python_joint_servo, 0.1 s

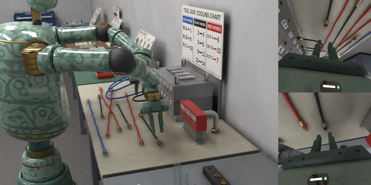R joints 100 33 -121 93 -132 101 -57, 488 -279 62, 0 -43 -90, 100 -1 0, 23. L joints 102 -7 -112 66 -124 118 -60, 490 17 134, 0 42 -91, -100 1 0, 23. Torso joints 356. Base. Camera 129 -1508 656, 22 92 -32, 97 -24 -4
right.servo_j([1.743, 0.571, -2.113, 1.627, -2.305, 1.757, -1.001])
right.gripper.move(0.023)
left.servo_j([1.774, -0.122, -1.953, 1.143, -2.157, 2.052, -1.053])
left.gripper.move(0.023)
torso.move(0.356)
base.move(0.000, 0.000, 0.000)

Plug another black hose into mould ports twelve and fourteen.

right.servo_j([1.719, 0.559, -2.113, 1.601, -2.310, 1.740, -0.995])
left.servo_j([1.684, -0.138, -1.980, 1.091, -2.180, 1.985, -1.016])
